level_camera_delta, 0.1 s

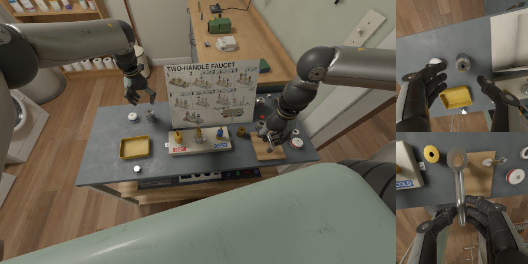R 282 529 297, 5 100 -5, 100 -5 8, 13, tips 0 -16 145, 23 14 147, 0 14 146, -23 14 146. L -251 530 501, 0 100 1, 98 0 -18, 58, tips 0 39 145, 23 -37 146, 0 -37 147, -23 -37 146. Base. Head -16 58. Camera 673, 0 85 53, 100 0 0

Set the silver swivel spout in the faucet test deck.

R455474496500499499487t500525487i500485494m500487495r500486494 L499501500500500500499t500500500i500500500m500500500r500500500 B500500500 E501500
